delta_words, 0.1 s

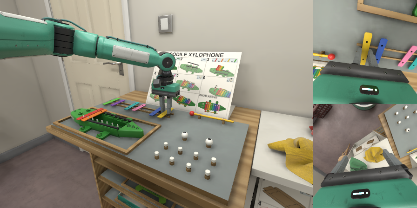R 317 55 214, 0 100 0, -57 0 82, 110. L 31 296 682, 0 100 0, -84 0 54, 21. Base. Camera 336, -1 36 93, 100 4 0

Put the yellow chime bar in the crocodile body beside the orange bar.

R right 0 L left 15 up 26 near 3 close 21 B500500500
